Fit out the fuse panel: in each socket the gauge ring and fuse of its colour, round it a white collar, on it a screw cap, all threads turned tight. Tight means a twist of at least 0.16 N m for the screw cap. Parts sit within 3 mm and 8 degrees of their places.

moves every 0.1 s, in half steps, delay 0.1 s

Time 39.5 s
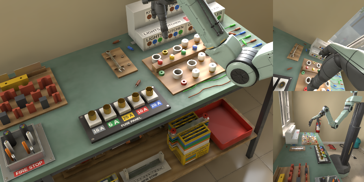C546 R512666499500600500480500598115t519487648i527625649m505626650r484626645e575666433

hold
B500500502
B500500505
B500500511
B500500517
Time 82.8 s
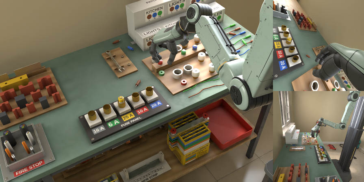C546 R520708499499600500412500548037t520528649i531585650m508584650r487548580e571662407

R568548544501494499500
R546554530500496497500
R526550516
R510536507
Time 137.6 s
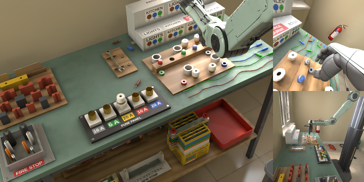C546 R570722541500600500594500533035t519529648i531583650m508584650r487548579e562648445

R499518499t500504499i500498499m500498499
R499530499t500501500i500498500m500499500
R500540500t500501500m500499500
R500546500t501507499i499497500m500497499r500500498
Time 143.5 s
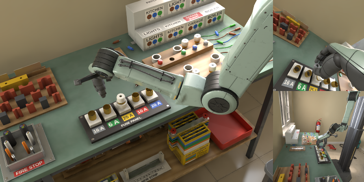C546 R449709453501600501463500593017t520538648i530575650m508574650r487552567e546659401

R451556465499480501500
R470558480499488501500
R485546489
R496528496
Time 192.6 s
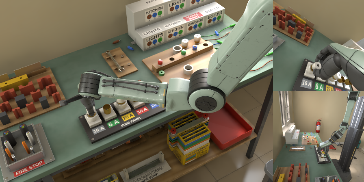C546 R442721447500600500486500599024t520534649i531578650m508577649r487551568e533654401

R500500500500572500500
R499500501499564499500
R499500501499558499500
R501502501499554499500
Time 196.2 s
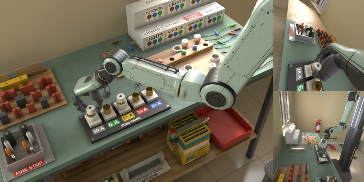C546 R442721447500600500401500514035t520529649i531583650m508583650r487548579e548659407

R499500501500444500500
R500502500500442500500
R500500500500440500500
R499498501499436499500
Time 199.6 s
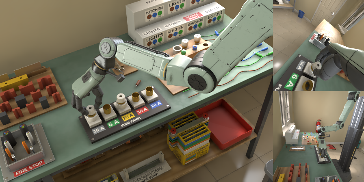C546 R442722447500600500404500474025t519535648i531578650m508578649r487549573e543656413

R500500500500558500500
R500500500501556501500r500501497
R500500500501554501500
R499500501500552500500
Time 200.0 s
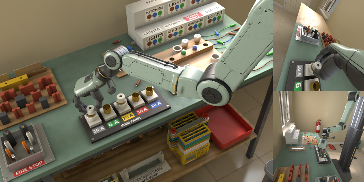C546 R442722447500600500402500518025t519535648i531578650m508578649r487550569e549659406

R499500501500552500500r500502499
R499500501501552499500
R499500501501552499500
R499500501500554500500
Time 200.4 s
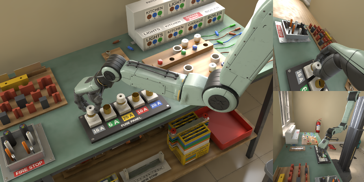C546 R442722447500600500416500554025t519534648i531578650m508578649r487552567e549660402

R500500503500554500500
R500500503500556500500
R499500501501558499500
R499500501500562497500
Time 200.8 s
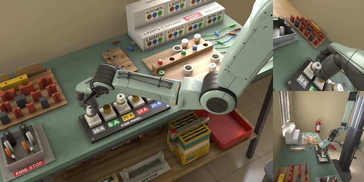C546 R442722447499600500446500584025t519534648i531578650m508578649r487552567e544658401

R500500503499566499500
R500500503500570497500
R500500503500574497500
R500500503500574497500
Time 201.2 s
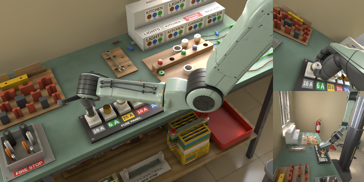C546 R442722447499600500493500600025t519534648i531578649m508578649r487552567e530653401

R500500503500568497500
R500500503500560497500
R500500503499556499500
R500500503499552499500
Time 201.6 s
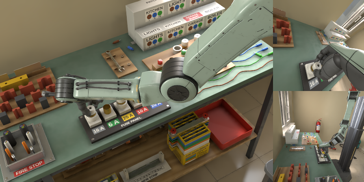C546 R442722447499600501542500591024t518534648i531577649m508578649r487552567e514642403

R502500504499546499500
R503500503499532499500t506519495i499492498
R503498503497516497500
hold
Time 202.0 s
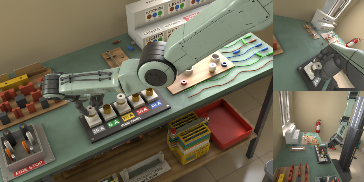C546 R442722447499600501566500575024t518534648i531577649m508578649r487552567e504633406

R503500503499500499500
hold
hold
Rt503511498i499495499m500496499
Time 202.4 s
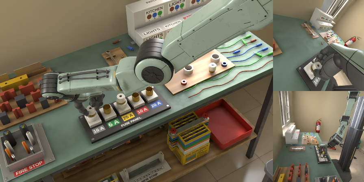C546 R442722447499600500566500575025t518534648i531577650m508578649r487552567e504633406

Rt500501500i500499500m500499500
R503500503499502499500t500499500i500501500m500501500
R501500501499500499500
R501500501499484499500t501500500i500501500m500501500
R501500501499468499500i500502500m500501500
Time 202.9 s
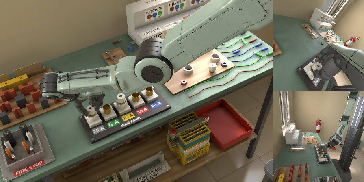C546 R441722448500600500563500578029t518531649i531578650m508579649r487552567e505635406

R504502498500456500500t501498500i500503500m500503500
R504502498500448500500t500499499
R504502498500444500500t499499499
R501500499500438500500
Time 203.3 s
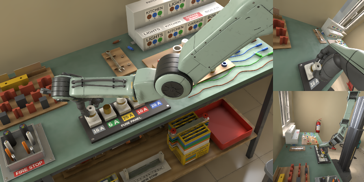C546 R442722447500600500529500596034t518529648i531581650m508582649r487552567e520647402

R501502499500430500500
R501502501501426501500i500501500r500498504
R501500501500428503500t501500501r500497507
R503500500499432501500i500501500r500497508
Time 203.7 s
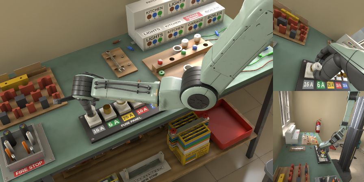C546 R442722448500600500475500597034t518529648i531582650m508582649r487550571e537656401

R501502499499436501500m500501500r500499506
R500502500499440501500r500500505
R500502500499442501500i499501500r500500503
R500502500499446501500
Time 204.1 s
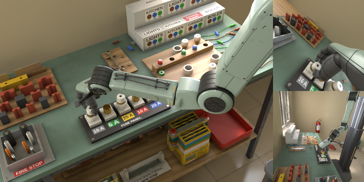C546 R442722447501600500434500575035t519529649i531583650m508583650r487549579e547659401

R500500500499448501500r500500501
R501502501499448501500
R501502501499448501500
R499500501500448500500
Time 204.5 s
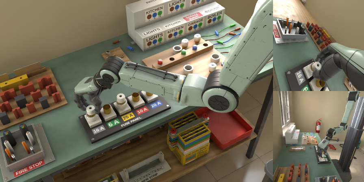C546 R442722447500600500410500543035t519529649i530583650m508583650r487549579e550660404

R499498501500448500500
R501500501499448501500
R501502501499446501500
R499500501500444500500
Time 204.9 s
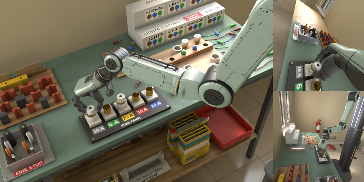C546 R442722448499600500400499504035t519529649i530583650m508583650r487549579e547658408

R500500500499442499500
R500500500499440499500
R500500500500436500500
R500500503500434500500
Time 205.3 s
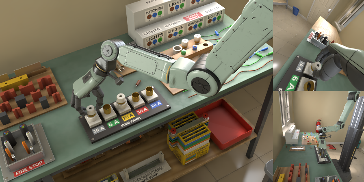C546 R442722447499600500409500459035t519529649i530583650m508583650r487549579e539654417

R500500503499432499500
R500500500499432499500
R500498500499438499500
R500498500500450497500
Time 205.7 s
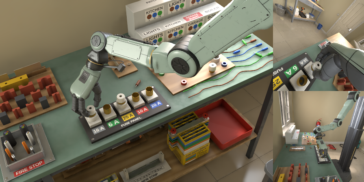C546 R442722448499600500440499420035t519529649i530583650m508583650r487549579e525643428

R500498500501466499500
hold
hold
hold
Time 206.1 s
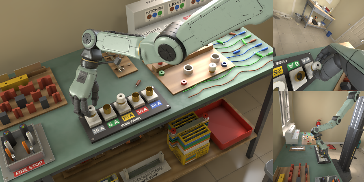C546 R442722448500600500453500412035t519529649i530583650m508583650r487549579e519638431

hold
hold
R500502497
hold
hold
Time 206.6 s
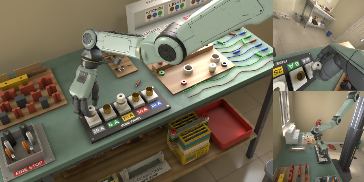C546 R442722447500600500453500412035t519529649i530583650m508583650r487549579e519638431

hold
Rt501504500i500497500m500497500
Rt501506500i500496500m500496500
Ri500496500m500496500
R500498500500504500500t500500499i500496500m500496500
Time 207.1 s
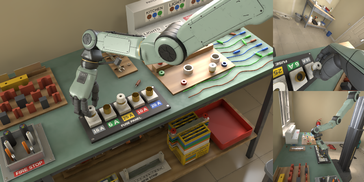C546 R442722447500600500453500412029t520532649i530581650m508581650r487549579e519638431

R500498500500518500500t500504499i500499500m500499500
R500500500500534500500t501513497i500496499m500496498r500500497
R501500501500550500500t502520495i499492498m500493497
R500500500500562500500t503521494i499491497m500492496r500500496
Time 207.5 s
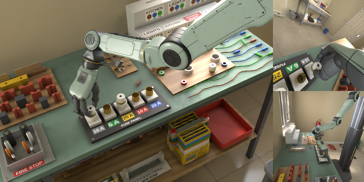C546 R442722448500600500437500422026t519534648i531579650m508579649r487549578e527645426

R500500500501566501500i498490497m499491497r500500497
R500500497501566501500r500500497
R499500499500566503500r500500497
R500500500499564501500r500501497
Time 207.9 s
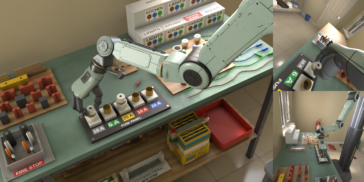C546 R442722447500600500407500462025t519535648i531579650m507579649r487549574e541655415

R500500500500562500500
R497500500503558500500r500501497
R497500500501554501500
R499500501500554500500r500501497
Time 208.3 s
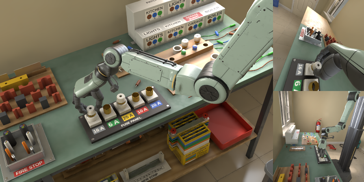C546 R442722447500600500400500507025t519535648i530579650m507578649r487550570e548659407

R499500501500552500500
R499500501501550501500
R499500501501550499500
R499500501501552499500
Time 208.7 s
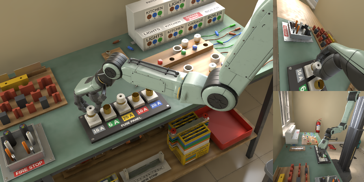C546 R442722447500600500411500545025t519535648i530579650m507578649r487551568e550660403

R499500501500552500500
R499500501500554500500
R499500501501556499500
R499500501501558499500
